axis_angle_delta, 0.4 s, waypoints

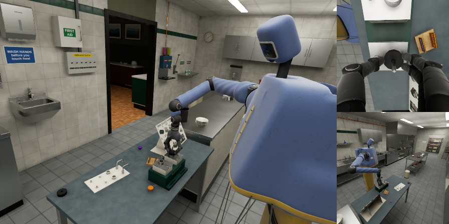R 562 -353 168, 0 0 -100, 95 -31 0, 44, tips 0 -33 176, 15 33 178, -15 34 178. Base. Camera 250 842 921, 28 -90 -34, -94 -32 8

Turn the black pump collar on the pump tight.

position: 0.0 -0.1 0.0; rotation: -0.38 0.56 0.73 0.1; gripper: 5.3; thumb: 0.0 -0.5 0.0; index: 0.0 0.5 0.0; middle: 0.0 0.5 0.0
base: 0.0 0.0 0.0
